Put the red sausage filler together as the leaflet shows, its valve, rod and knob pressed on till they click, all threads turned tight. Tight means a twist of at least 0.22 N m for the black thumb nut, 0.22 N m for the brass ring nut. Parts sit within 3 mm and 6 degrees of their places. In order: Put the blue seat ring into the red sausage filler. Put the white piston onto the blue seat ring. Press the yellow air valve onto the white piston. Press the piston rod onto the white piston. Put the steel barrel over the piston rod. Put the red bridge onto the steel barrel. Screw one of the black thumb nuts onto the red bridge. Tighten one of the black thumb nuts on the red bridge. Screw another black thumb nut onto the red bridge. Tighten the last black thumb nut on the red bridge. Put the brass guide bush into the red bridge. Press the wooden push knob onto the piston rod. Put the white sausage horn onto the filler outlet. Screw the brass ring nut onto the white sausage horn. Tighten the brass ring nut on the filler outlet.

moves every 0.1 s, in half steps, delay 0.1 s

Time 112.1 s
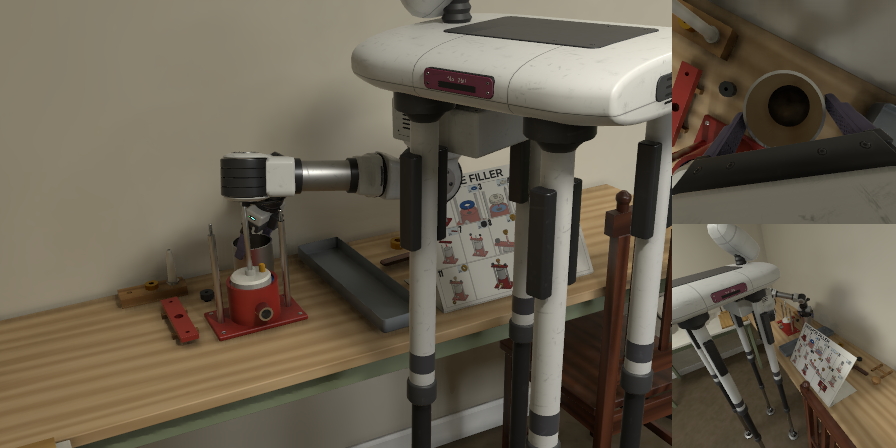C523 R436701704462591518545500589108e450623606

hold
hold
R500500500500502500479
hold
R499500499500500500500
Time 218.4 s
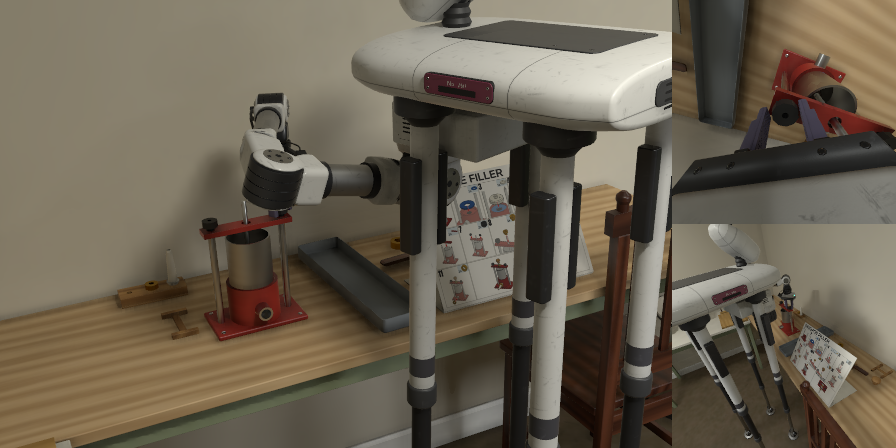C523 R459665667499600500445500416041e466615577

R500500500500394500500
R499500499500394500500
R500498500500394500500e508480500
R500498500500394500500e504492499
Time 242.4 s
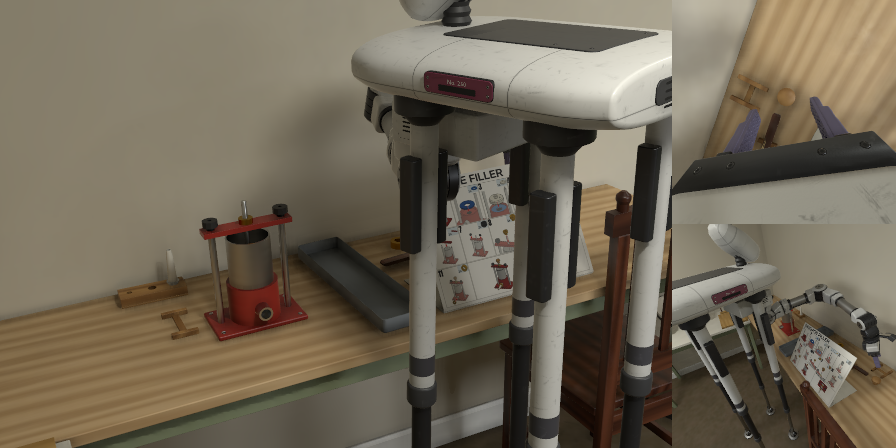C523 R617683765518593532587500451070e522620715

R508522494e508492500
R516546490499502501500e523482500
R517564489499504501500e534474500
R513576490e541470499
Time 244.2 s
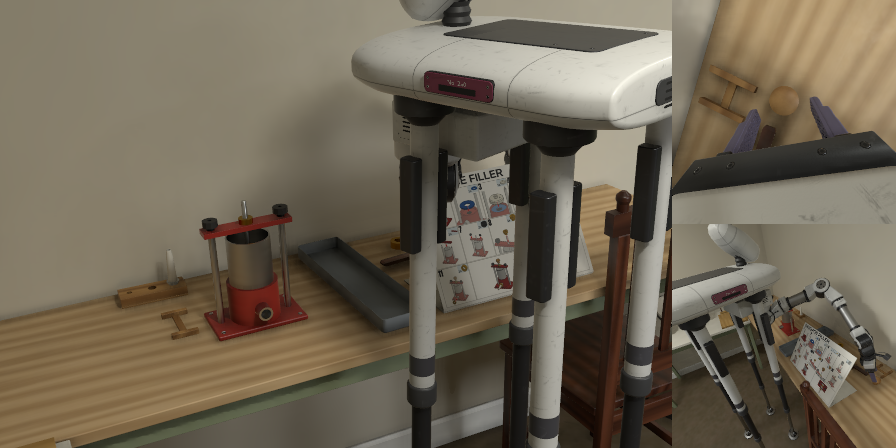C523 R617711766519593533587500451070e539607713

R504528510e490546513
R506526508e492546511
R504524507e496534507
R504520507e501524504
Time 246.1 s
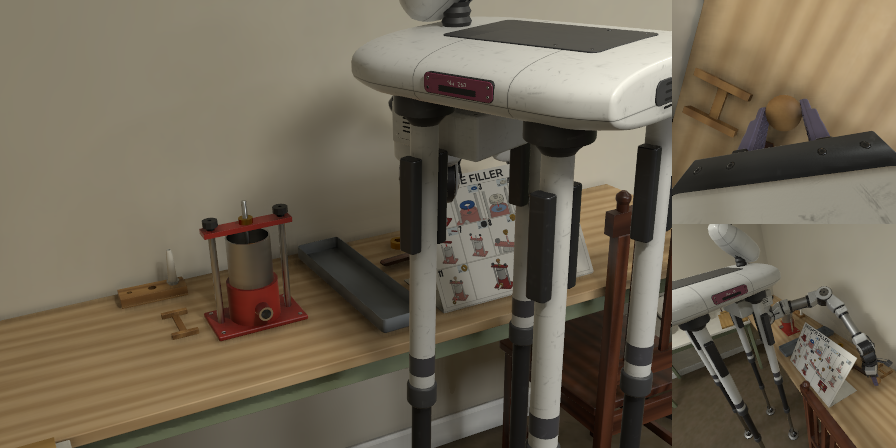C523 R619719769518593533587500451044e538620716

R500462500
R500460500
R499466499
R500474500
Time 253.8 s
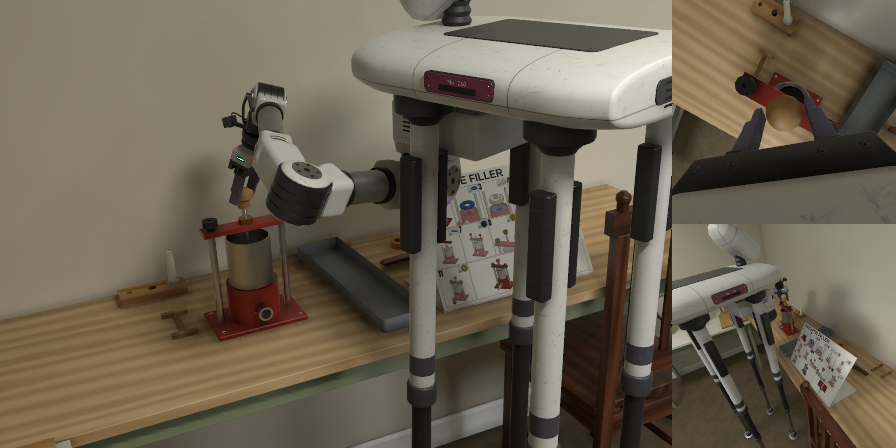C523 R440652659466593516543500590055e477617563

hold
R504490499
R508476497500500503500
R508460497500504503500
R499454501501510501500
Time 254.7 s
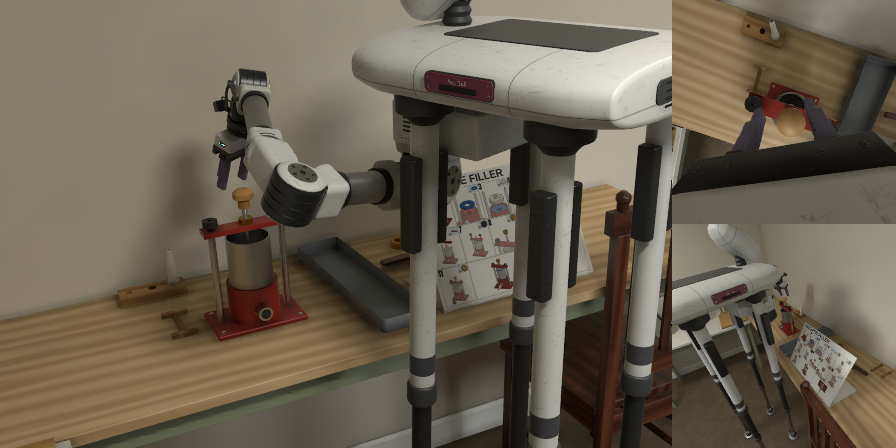C523 R433645662473593525562497578055e475618565

R412584542513554501500
R415592540511548503500
R421598540513544504500
R422600538516546507500
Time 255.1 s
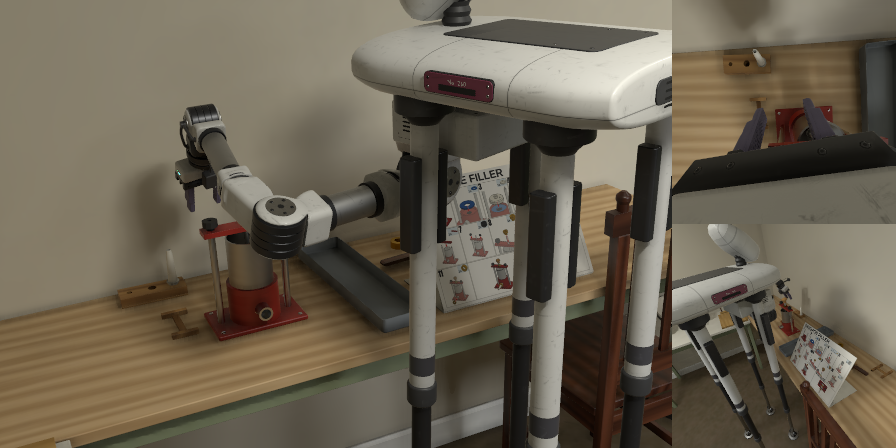C523 R415661671486590541587491549052e467635571

R424602537517548508497
R424602537520550508500
R425602538521550510500
R426600537523546511500
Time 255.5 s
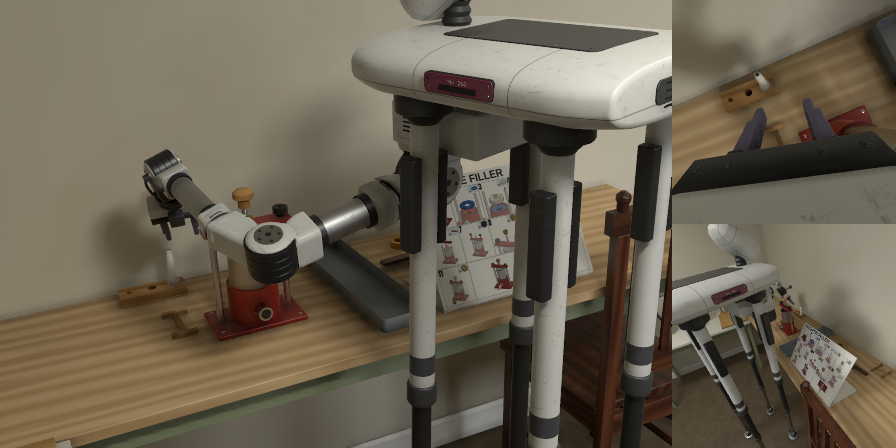C523 R399682678498584555598492516051e462652581

R436590535521540513500
R448578533518534513500
R467562533513522510500
R482550533506512506500
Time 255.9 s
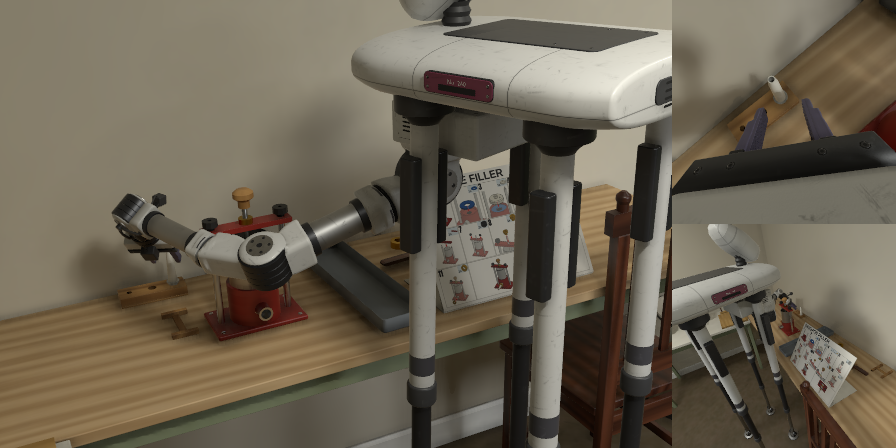C523 R387699685509576565599499487049e457662596

R496538530503504503500
R500528525
R501516513
R500506506
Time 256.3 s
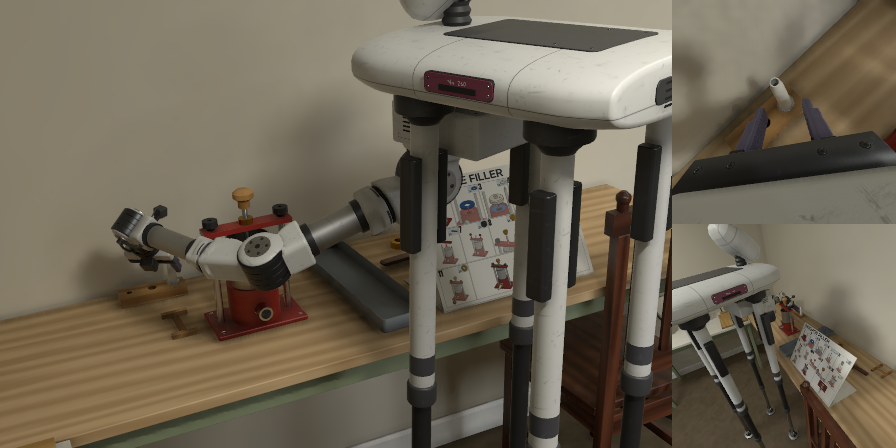C523 R386706691510574566599501484049e456666603

hold
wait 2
R501506504
R503514511
R503522520
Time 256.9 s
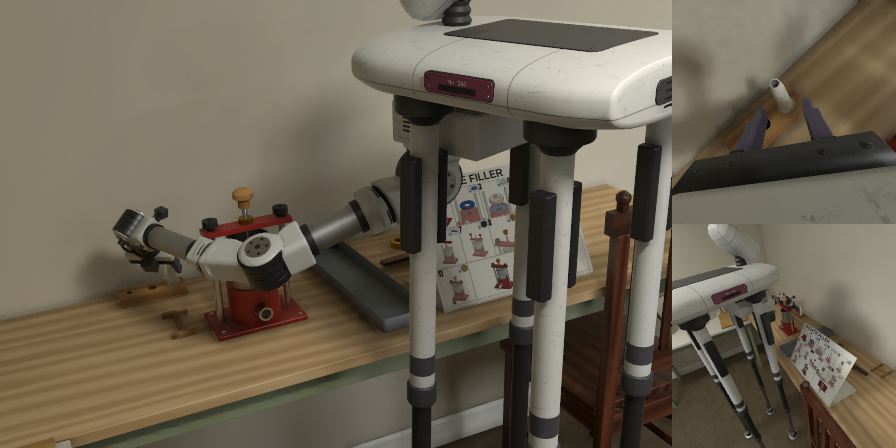C523 R386708692510574566599501484049e456666604

R503524523
R503520520
R501516516
R501514513
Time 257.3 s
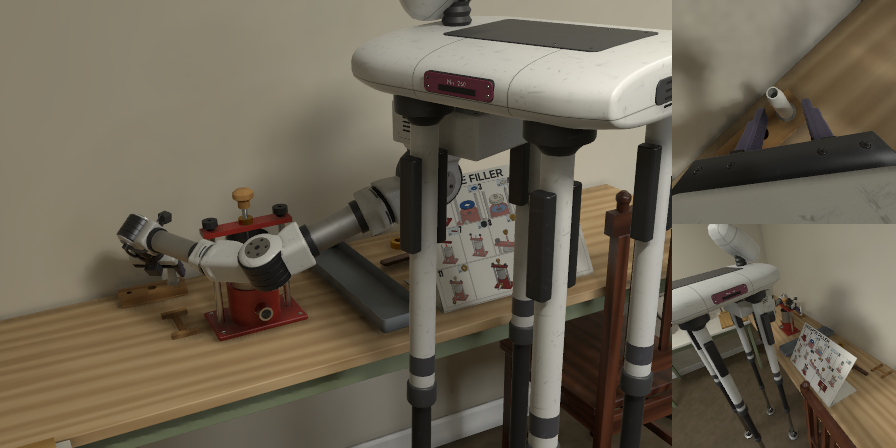C523 R386712696510574566599501484049e456668607

R503514511
hold
hold
hold
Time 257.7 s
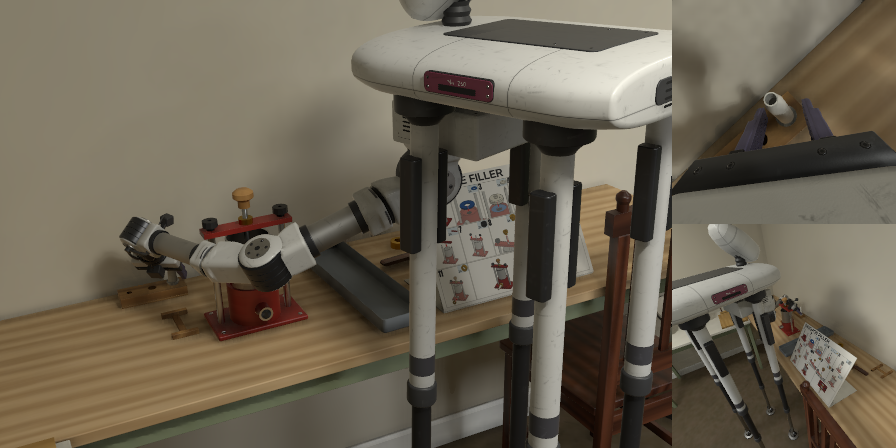C523 R387714698510574566599501484049e456669608

R500500500500502500461
hold
hold
hold
hold
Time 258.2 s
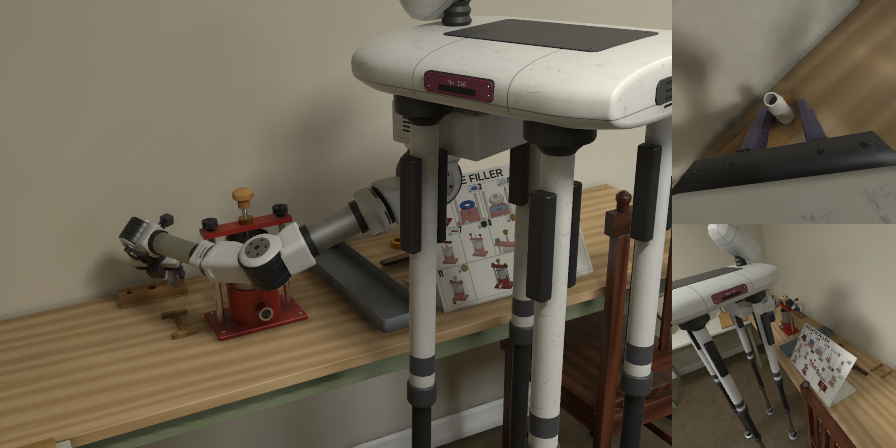C523 R387714698510574566599501483032e456669609

hold
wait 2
R500494500
R500486500
R500472500
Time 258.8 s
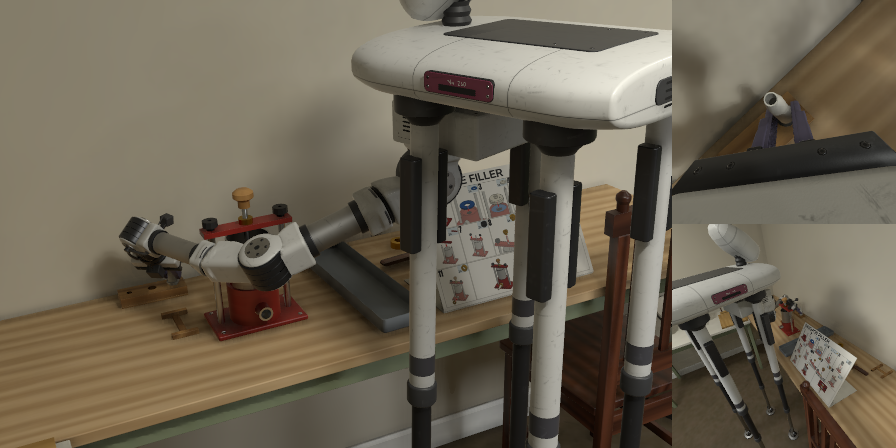C523 R387714698510574566599501483020e456669608

R500458500
R500452500
R500458500
R500474500
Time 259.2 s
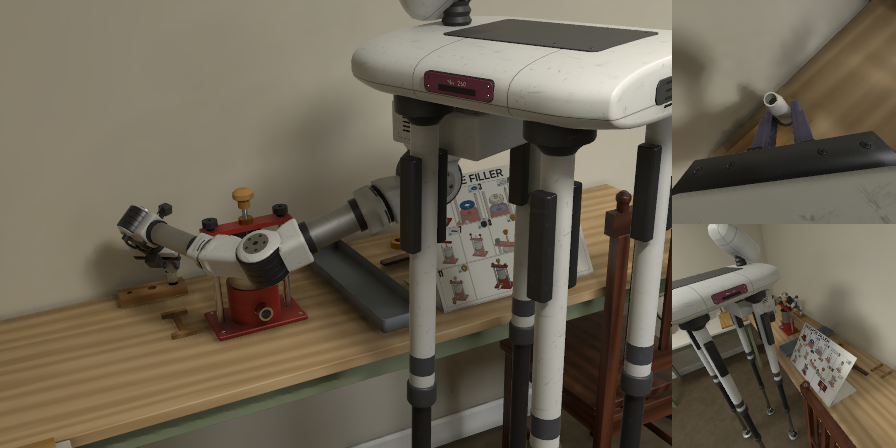C523 R387706698510574566599501484020e455666607

R499488499
hold
R500500500
hold
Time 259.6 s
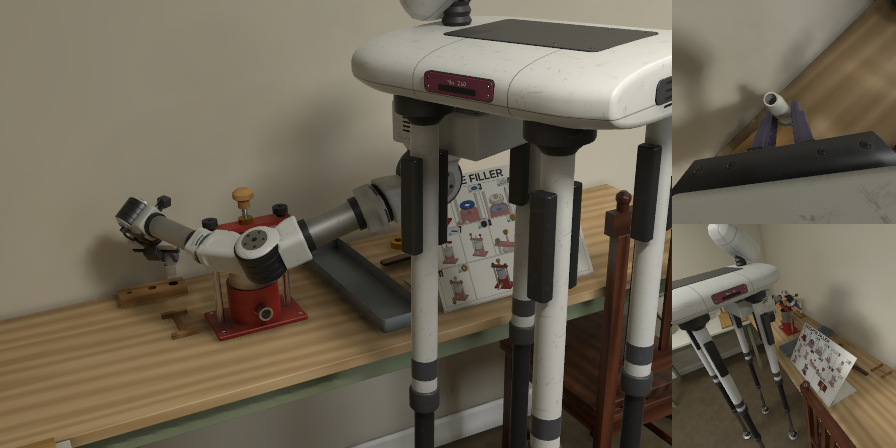C523 R387703698510574566599501483020e455664607

B498502501
B491506505
B480513510
B469520515
B460526520
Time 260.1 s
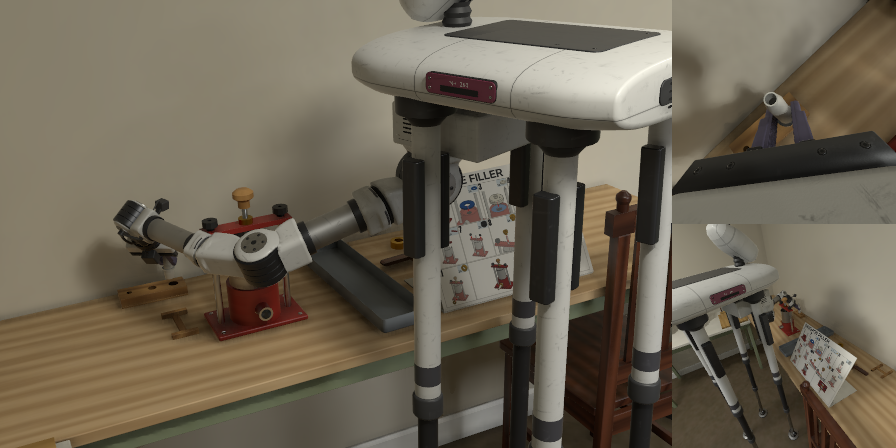C523 R386703694510575566599501484020e455664601

B453530524
B447534526
B443536528
B442537529
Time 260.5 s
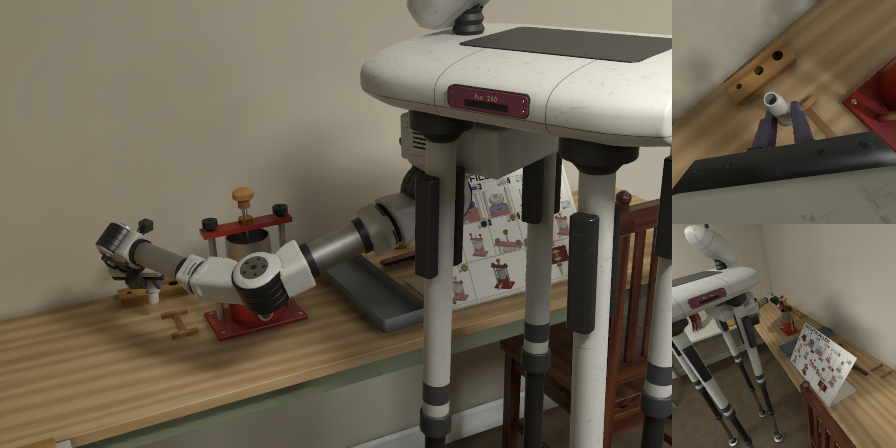C523 R383703657505574567600501491020e457664571

B444536529
B447534526
B452530524
B459526521
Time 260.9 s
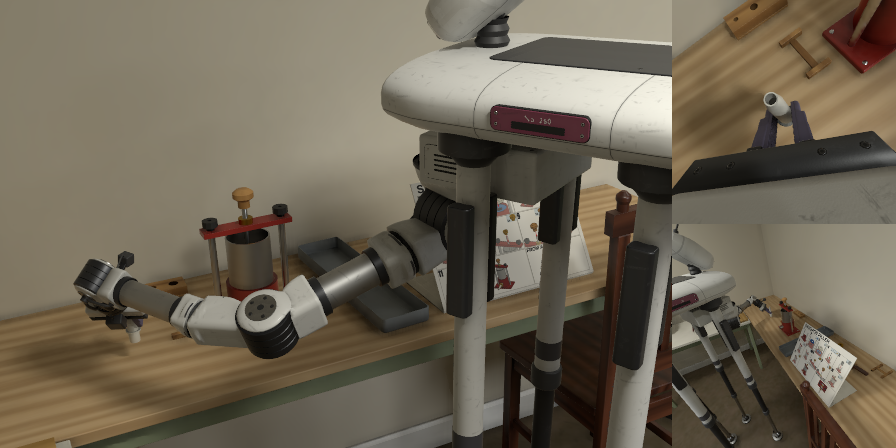C523 R382703614500574567600501499020e464664534

B468521517
B477515511
B488508506
hold
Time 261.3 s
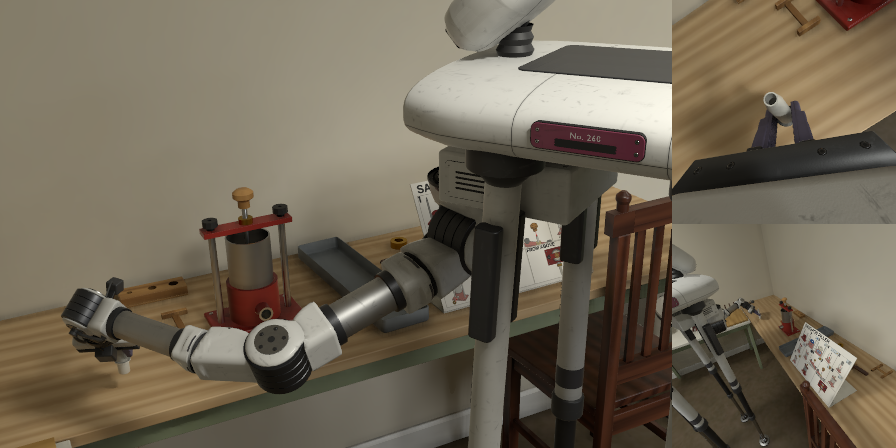C523 R384703587497574567600501504020e469664512

hold
hold
hold
hold
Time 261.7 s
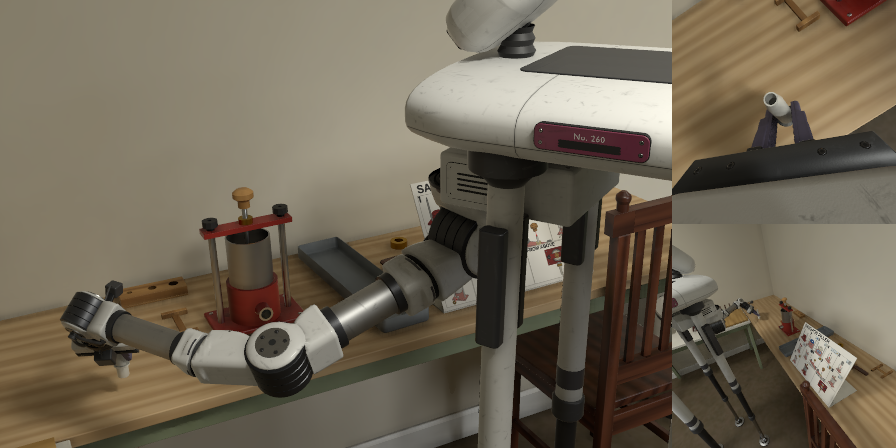C523 R384703586496574567600501504020e469664511

hold
hold
hold
R507498503499506506500
R515494509499512513500
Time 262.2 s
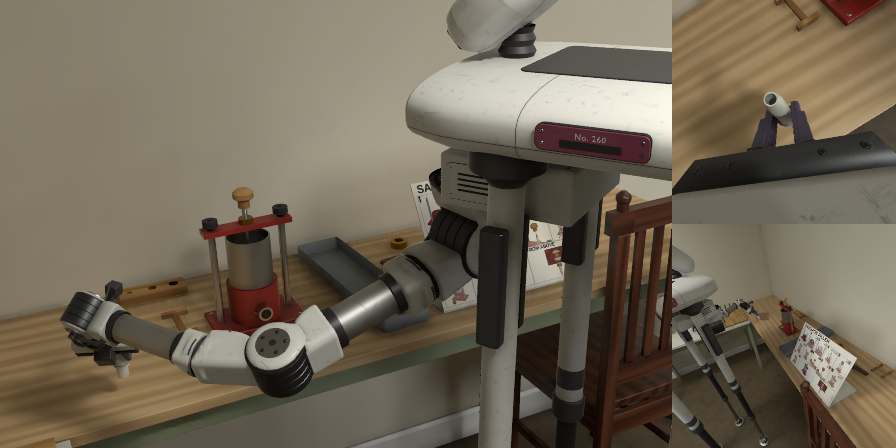C523 R384703586496574567600501505020e469664511

R529490515499522524500
R539486520500532533500
R546484523499540543500
R547486525498546549500
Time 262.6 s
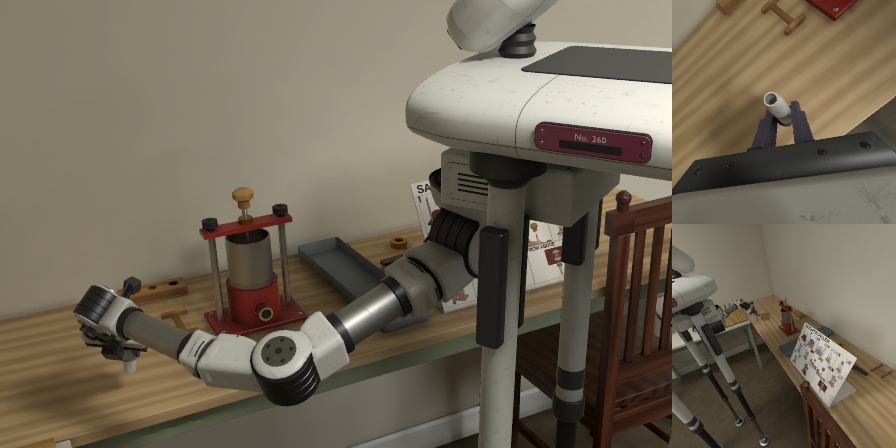C523 R389701588494574567598517490020e472666507

R545490526497548554500
R547494525497550554500
R551500527494550554500
R556504531494550554500
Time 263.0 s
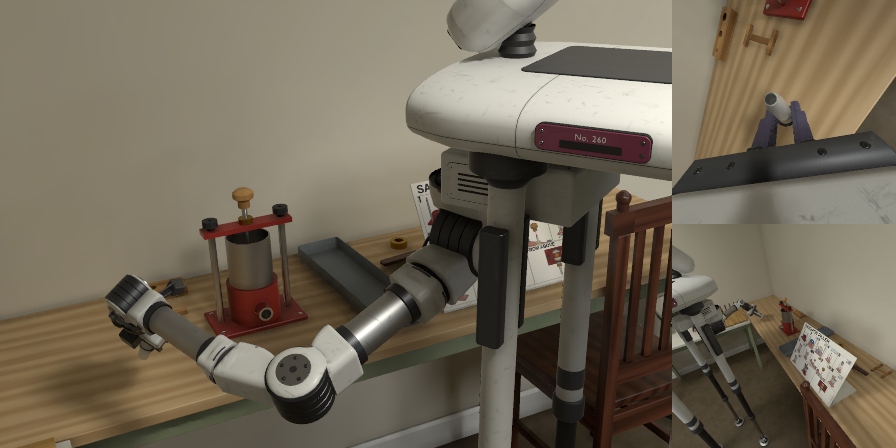C523 R399699593489573568577549459020e478670501

R562508534493548555500
R568512535493548555500
R574516538490548554500
R579520542490548554500
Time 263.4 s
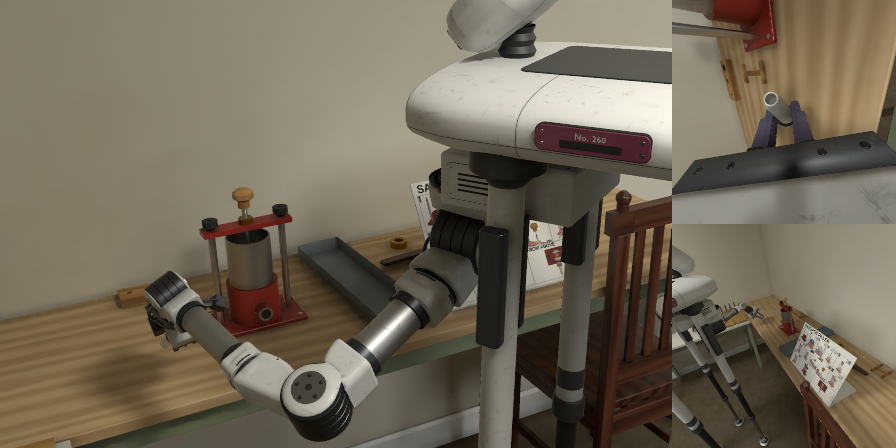C523 R411701600484572568534569436020e484675497

R581524541489548553500
R578524540489546553500
R574524538487546554500
R568522535485546555500e513508491
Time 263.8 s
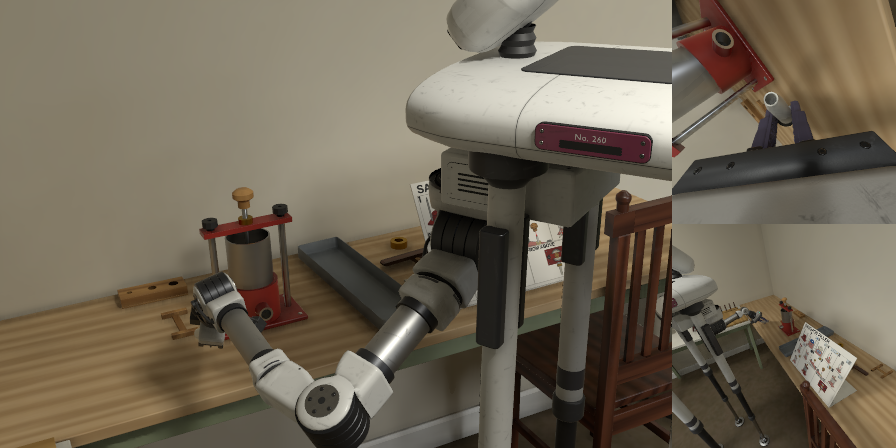C523 R427705608480570568484566427020e489679494

R564520533485548555500
R564520533485546555500
R564522533483546554500
R564522533483544554500
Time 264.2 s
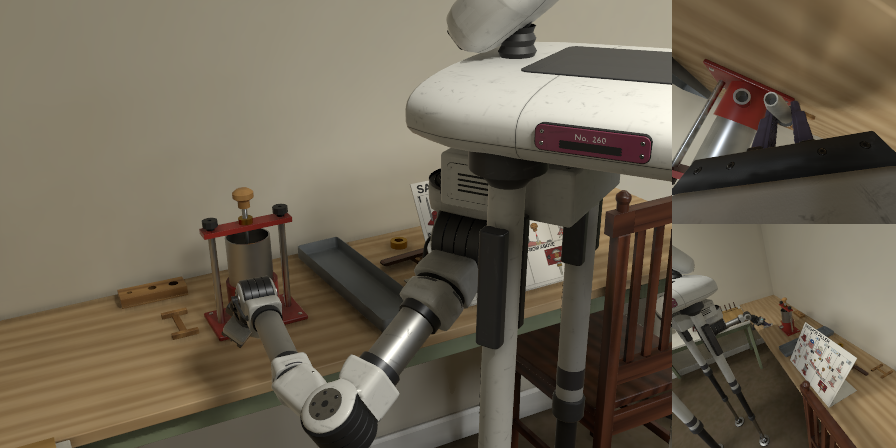C523 R439709614475569568443546433020e491679492

R559520533484540549500e490496507
R551516534487534542500e488502515
R531510533489526531500e481502522
R511506531493516519500e479500523
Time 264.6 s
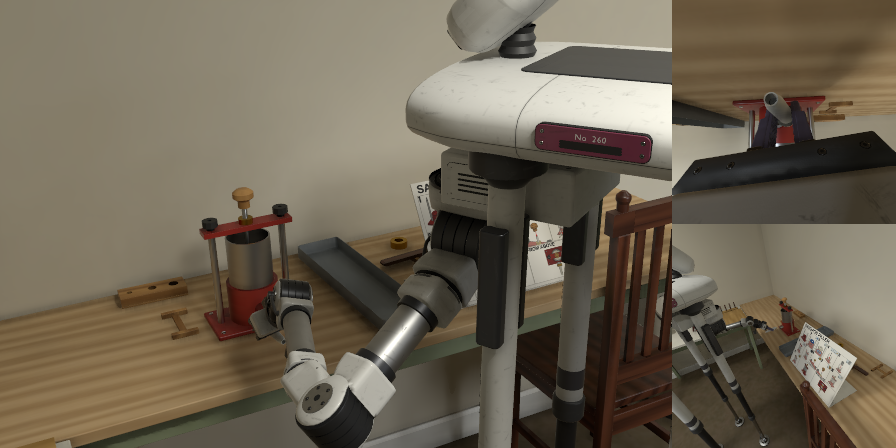C523 R452714621471567568414512451020e489678494

R497504525
R493500519499502503500
R497500509
hold
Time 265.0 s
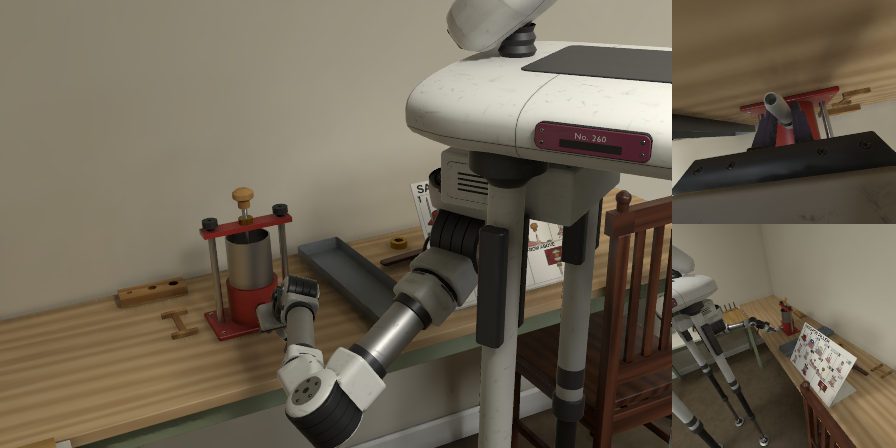C523 R454715627470567568408500460020e485678498

hold
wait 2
R497498502
R496498505
R494498506
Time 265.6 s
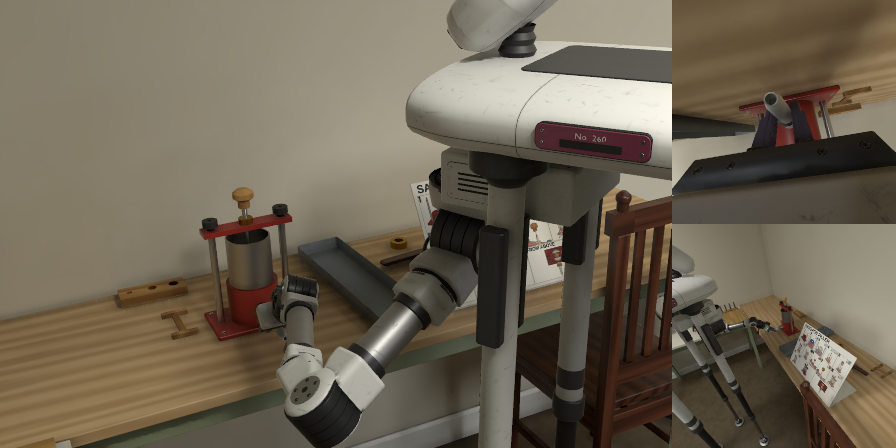C523 R453715628470566568408499460020e484678498

R494500509500498500500
R494500509
R497500509
R494500509
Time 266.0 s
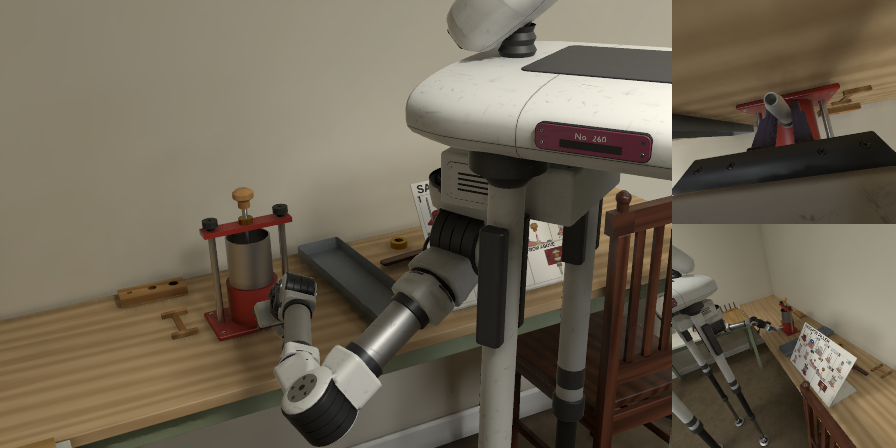C523 R453715629469566568409500459020e483679500

R495500510
R495500510
R494500509
R494500509
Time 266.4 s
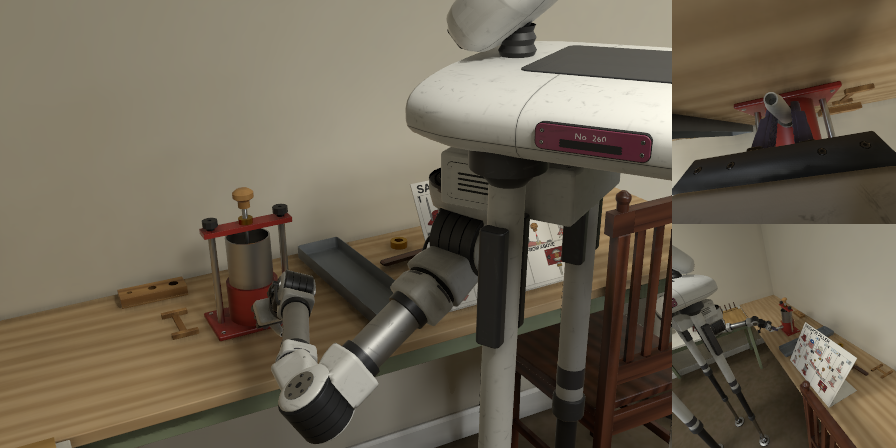C523 R452715632469566568409499459020e482679502

R494500509
R494500509
R494500509
R494500509
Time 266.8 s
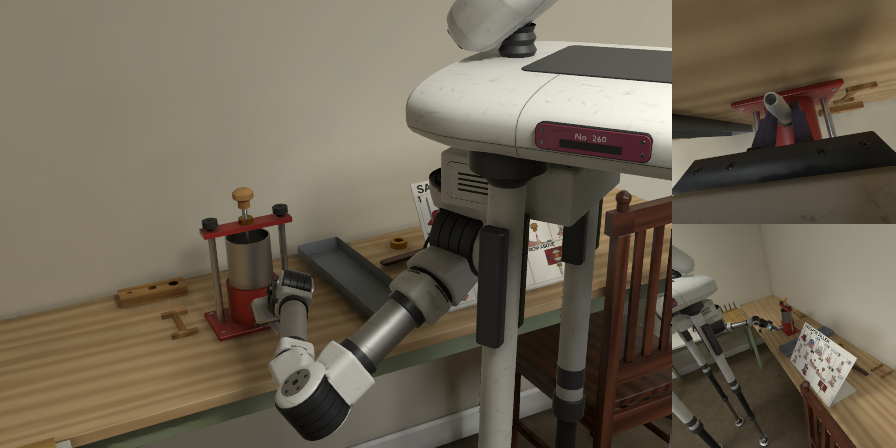C523 R451715633469566568409499459020e481679504

R495500508
R496500505
hold
hold
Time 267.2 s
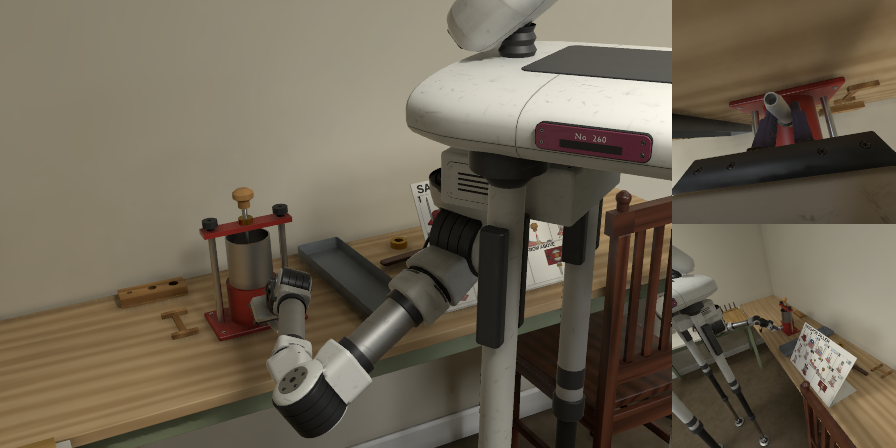C523 R450715635469567568409499460020e480679505

hold
R497500499501500502511
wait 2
R498500501500498500500
hold
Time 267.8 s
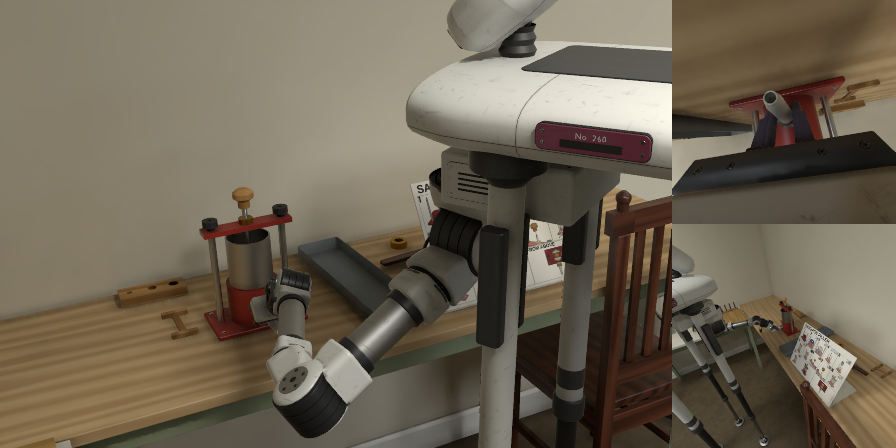C523 R450714635469566568408499460029e480679505

hold
hold
hold
R503492491
R510482482499500498500
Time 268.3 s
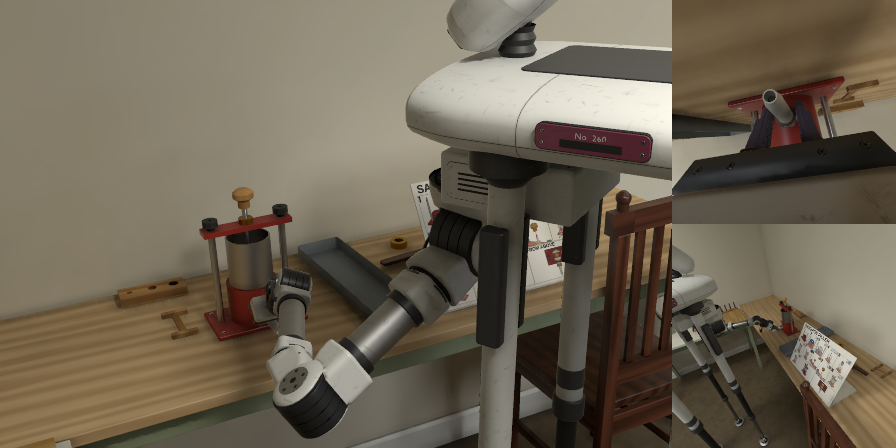C523 R450715635469566568409499459031e480679505

R518468476500498496500e508490476
R527460483503496491504e508496483
R538456518506486477500e496516519
R552456562509478463508e480536568
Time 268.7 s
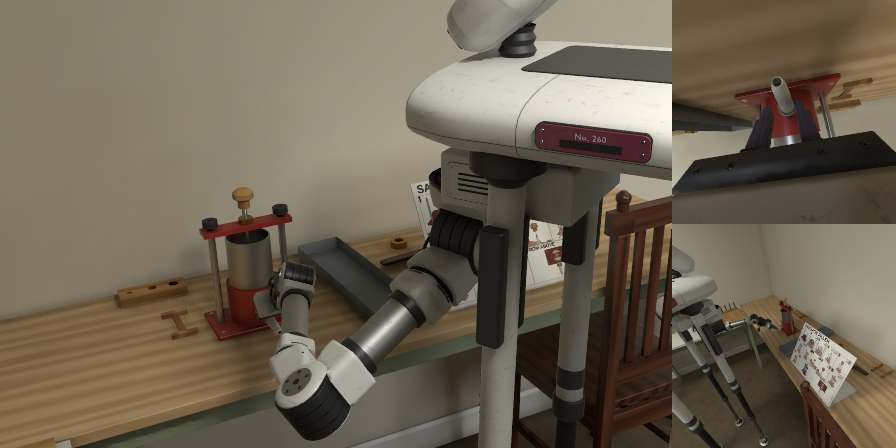C523 R453709631470567568409502458031e481677502

R564454595513470454500
R568454606512466449503
R571452609512464445500
R571452609510462446504e483528642
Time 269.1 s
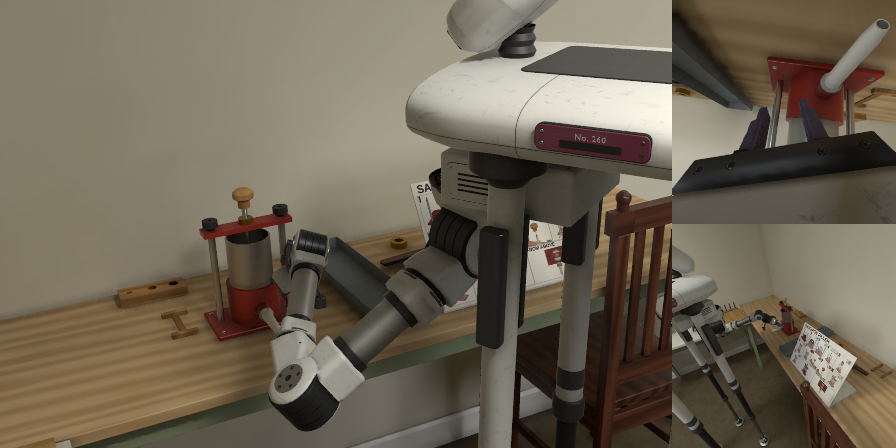C523 R463701645476569569421528445042e476685521

R570452607510462446500e491518644
R571452609507462445504e495506644
R570452607507462445500
R572452608506462446503
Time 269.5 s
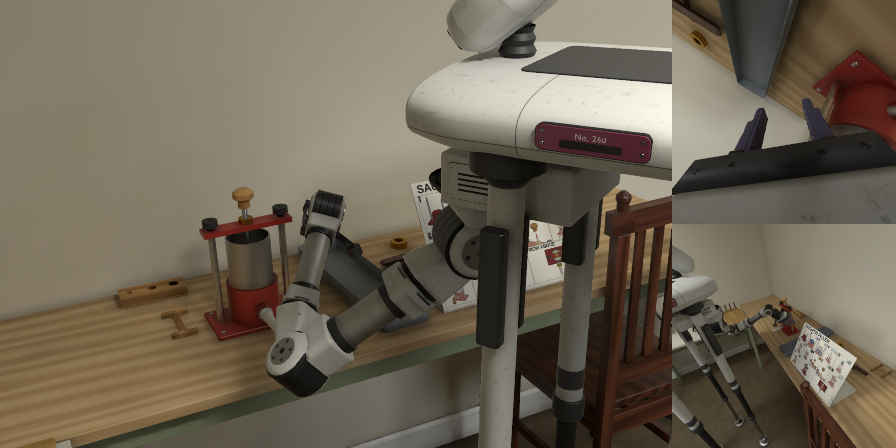C523 R478691667486571569455557431050e473688550

R571454609503462446500
R572456611501462447504
R572470611500458445500e538480621
R572486611499456443505e550488611
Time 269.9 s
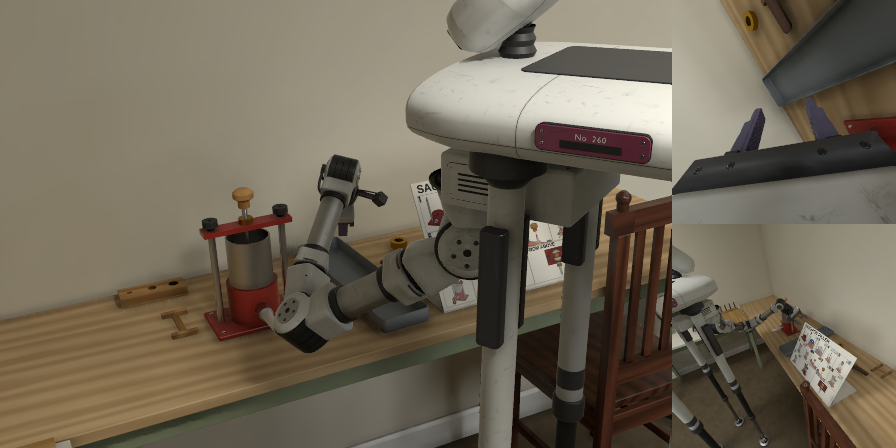C523 R495680693497574568506568427057e475683578

R570510607497456440500e559496595
R566530602495456441504e563502579
R563558593492456441500
R557578585491456442503
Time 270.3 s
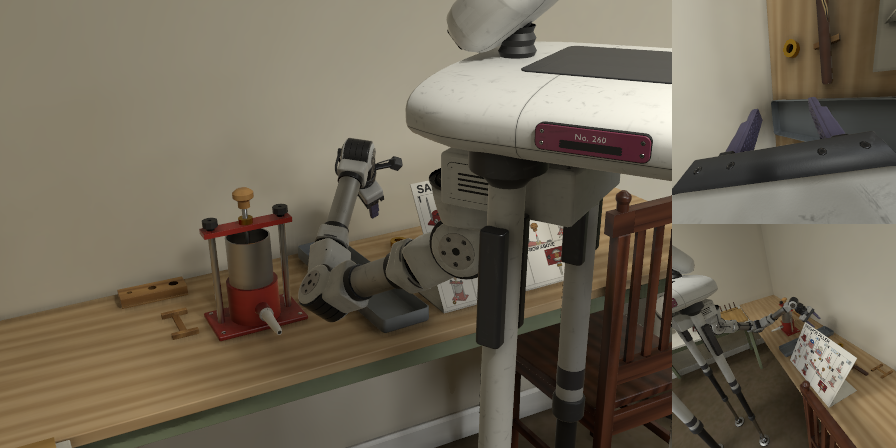C523 R509680715508575566554553434066e487681599

R550594577490456444500
R545598573489458450503
R540592565490466459500
R531578556493472467500
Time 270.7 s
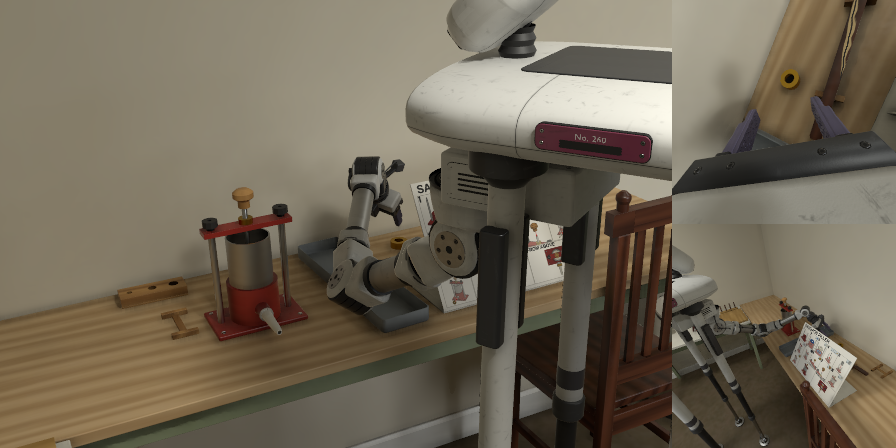C523 R521698731518575564586519453072e500684609

R522562545496482479500
R515550538500490488500
R509538532500496496500
R505530523
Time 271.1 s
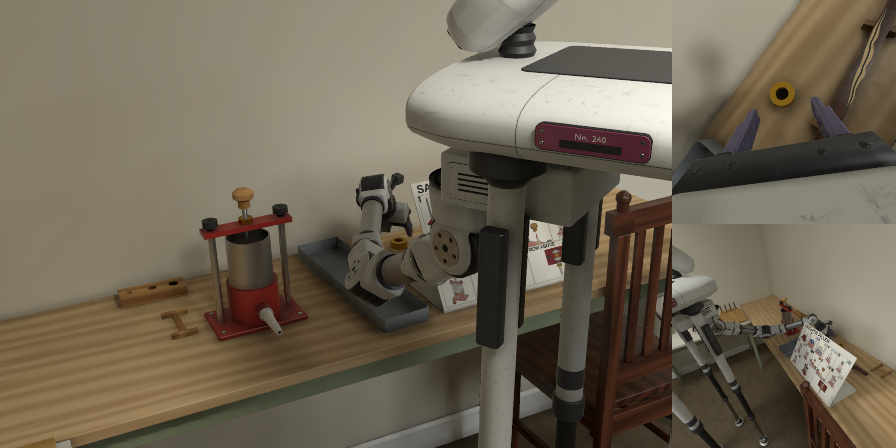C523 R527711741523574563594501465072e508683615

R501516513
hold
hold
hold
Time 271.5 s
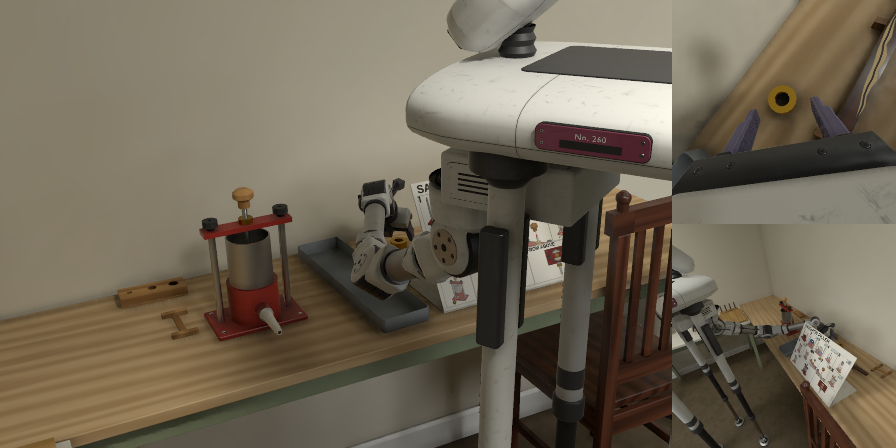C523 R528715745523574563594500465072e511682617

hold
R500506507
R501514513503498501500
R505520518
R506524520
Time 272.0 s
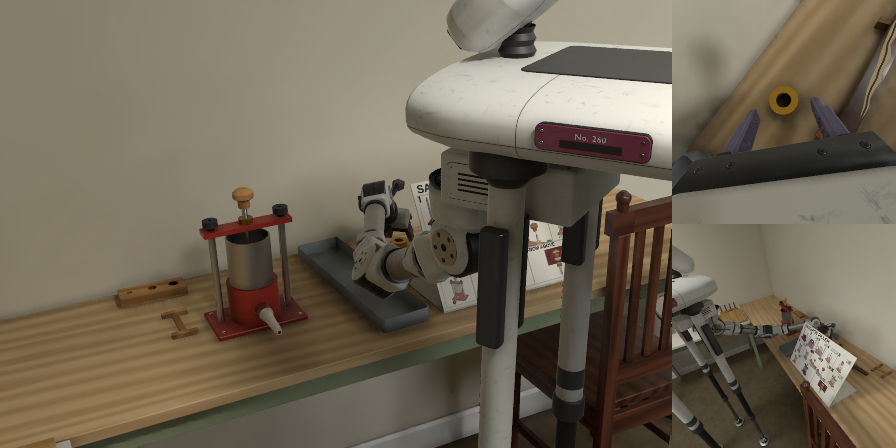C523 R528716746523574563594500466072e511681618

R505520518
R504518514
R504516514
R503514512
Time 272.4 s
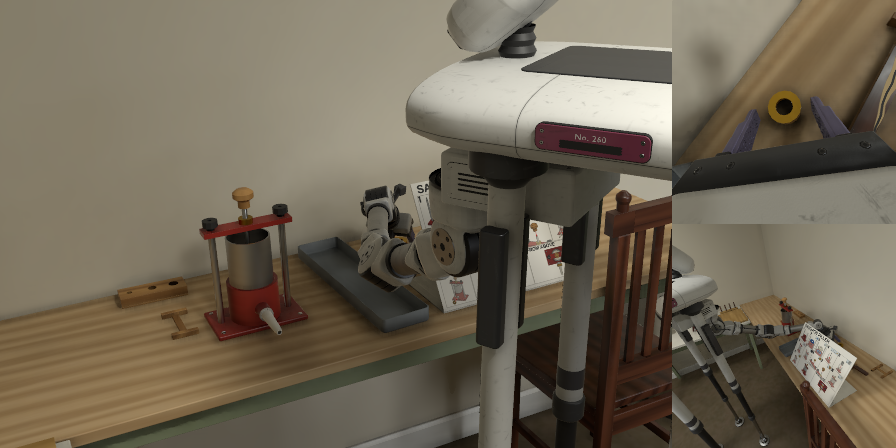C523 R529721750522573564594501466072e515679621

hold
hold
hold
R500500500500500500462
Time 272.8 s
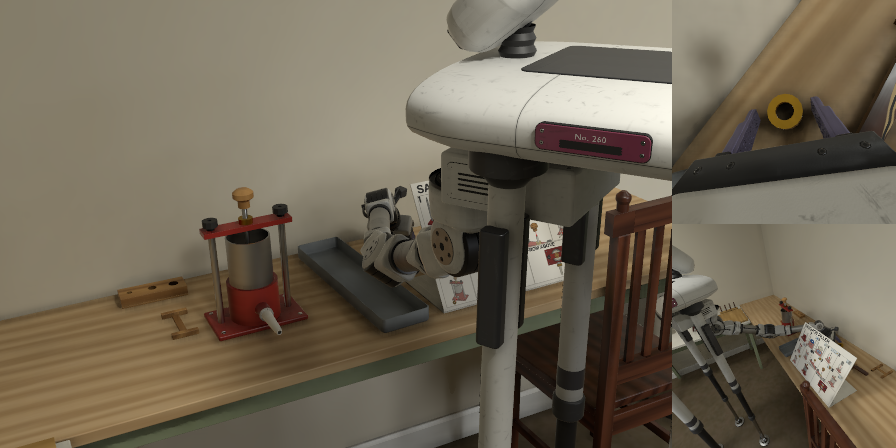C523 R529723751522573564594501466072e517677623

hold
hold
hold
hold
hold
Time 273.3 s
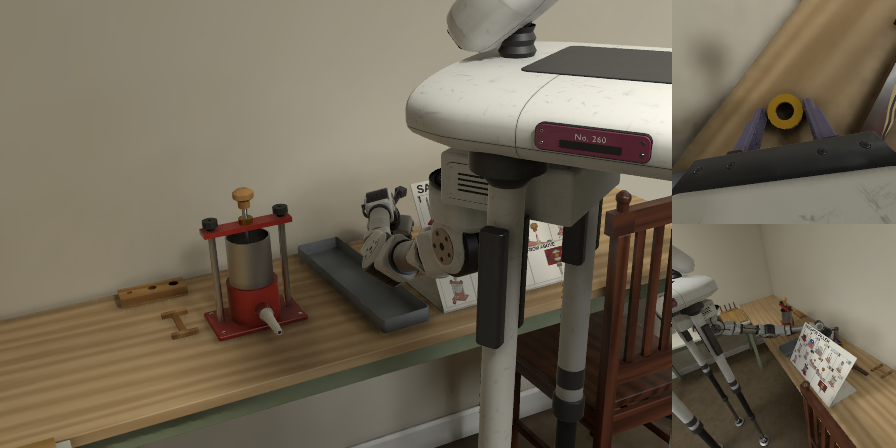C523 R529723751523573564594501466046e517677623

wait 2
R500496500
R500488500
R500474500
R500462500
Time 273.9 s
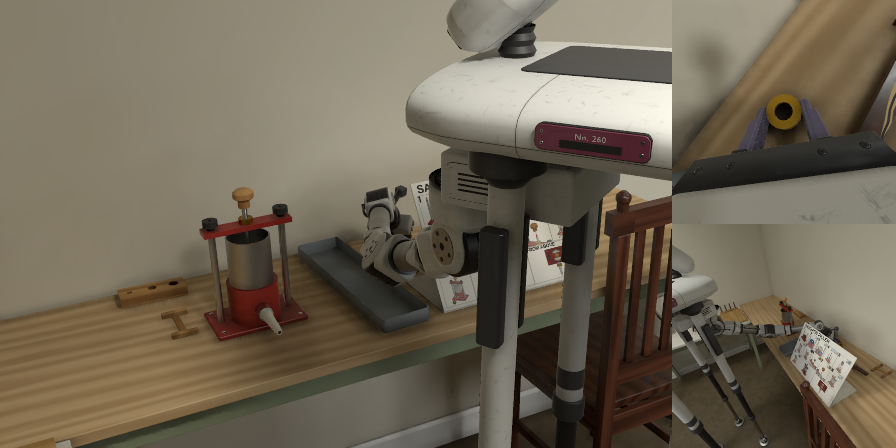C523 R529722751523573564594501466045e516677623

R500456500
R500462500
R500474500
hold
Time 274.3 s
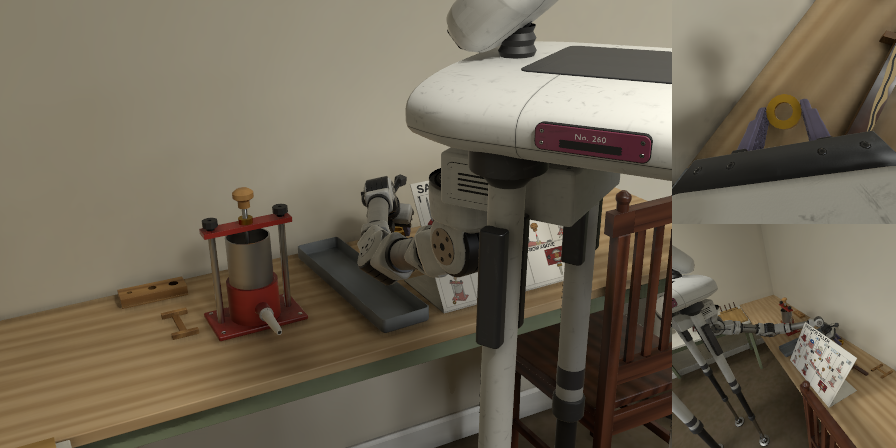C523 R529714751522573564594501466045e514676623

hold
hold
R496496493502504503500
R487492484505510508500e486522483
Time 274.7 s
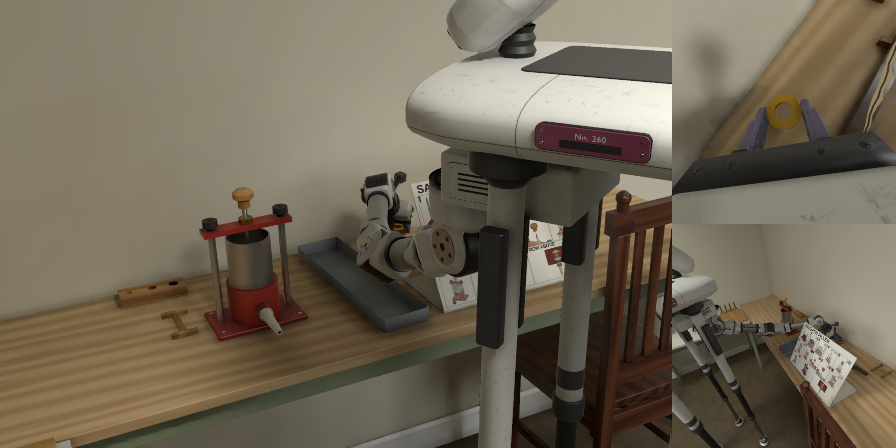C523 R529713751523573564594501466045e514675623

R475486469510516515500
R463480455513522520500
R450470437517530530500
R441466424522538538500
